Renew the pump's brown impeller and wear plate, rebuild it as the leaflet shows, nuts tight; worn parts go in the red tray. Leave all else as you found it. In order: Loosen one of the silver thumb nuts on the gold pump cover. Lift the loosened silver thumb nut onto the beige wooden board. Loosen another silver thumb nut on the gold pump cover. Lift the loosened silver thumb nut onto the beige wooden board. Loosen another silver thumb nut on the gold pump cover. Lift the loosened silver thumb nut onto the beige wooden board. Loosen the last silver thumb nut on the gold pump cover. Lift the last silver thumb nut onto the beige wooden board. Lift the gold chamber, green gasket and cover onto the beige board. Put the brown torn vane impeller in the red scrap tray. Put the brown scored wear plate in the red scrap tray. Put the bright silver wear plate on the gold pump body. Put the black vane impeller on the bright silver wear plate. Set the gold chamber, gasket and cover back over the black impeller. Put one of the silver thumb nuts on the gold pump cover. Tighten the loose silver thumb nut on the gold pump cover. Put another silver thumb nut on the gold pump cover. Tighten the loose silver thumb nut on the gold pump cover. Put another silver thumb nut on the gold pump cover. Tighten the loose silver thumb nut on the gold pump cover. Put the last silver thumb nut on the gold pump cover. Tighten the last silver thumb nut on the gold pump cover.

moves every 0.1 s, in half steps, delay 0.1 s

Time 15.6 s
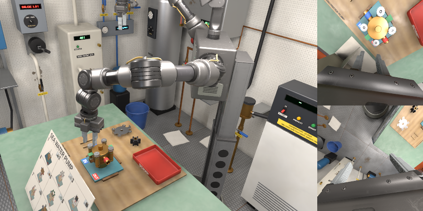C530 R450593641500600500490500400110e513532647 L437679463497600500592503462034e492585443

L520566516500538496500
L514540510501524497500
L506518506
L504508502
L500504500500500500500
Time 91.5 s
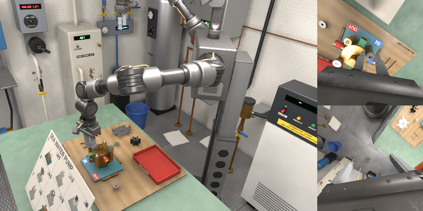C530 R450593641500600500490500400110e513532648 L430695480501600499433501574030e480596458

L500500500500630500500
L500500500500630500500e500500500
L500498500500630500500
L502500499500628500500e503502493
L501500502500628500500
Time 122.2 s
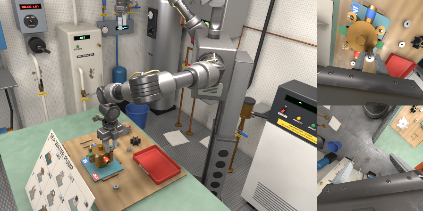C530 R450593641500600500490500400110e513532648 L455695476500600500585500553030e493595440

L500498500502628499500e502500499
L501500502500614500470e502510496
L502500499500530500500
L502500499500438500500
L502500499500384500500
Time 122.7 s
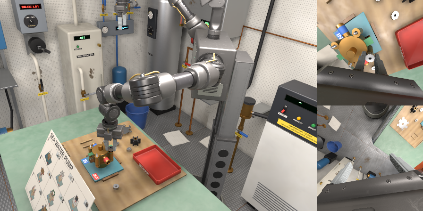C530 R450593641500600500490500400110e513532647 L455695476500600500600500507025e493597439

L502500499500370500500
L502500499500366500500
L503500501500368500500e504512495
L503500501500370500500
L503500501500372500500
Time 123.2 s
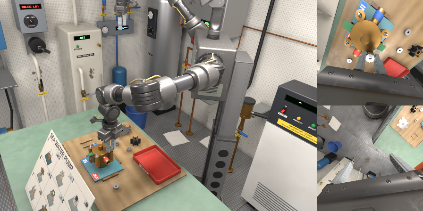C530 R450593641500600500490500400110e513533647 L455695476500600500536500593024e494600438

L503500501500372500500e502510496
L504500502500372500500
L504500502500372500500
L504500502502370499500
L504500502502370499500e502510496
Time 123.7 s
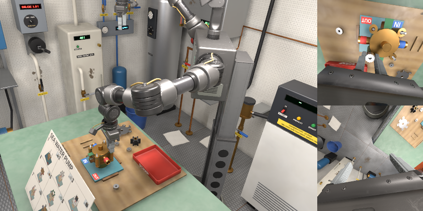C530 R450593641500600500490500400110e513533647 L455695476500600500432500573024e495604437

L504500502500370500500e502504499
L504500502500372500500e498490501
L502500503500370500500
L502500503500372500500
L502500503500372500500e500502500
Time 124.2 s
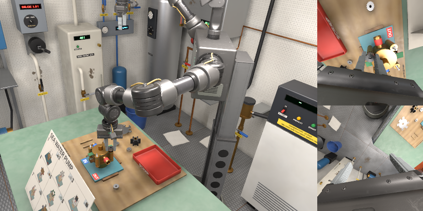C530 R450593641500600500490500400110e513533647 L455695476500600500405500470024e495604437

L502500503500372500500e497490502
L501500502500370500500
L501500502500370500500
L501500502500370500500e500498500
L501500502500372500500
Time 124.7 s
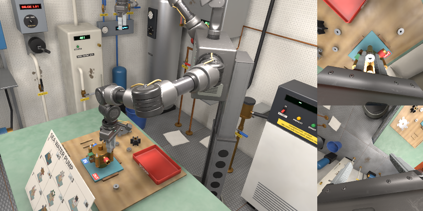C530 R450593641500600500490500400110e513533647 L455695476500600500486500401024e495604437

L500500500500380500500e500496500
L500500500500420500500
hold
L500500500
hold
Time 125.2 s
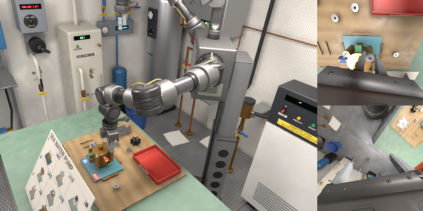C530 R450593641500600500490500400110e513533647 L455695476500600500542500409024e495603437

hold
L500500500500550500510
L500500500500600500506
L500500500500626500500e497488502
L500500500500628500500
L500500500500630500500
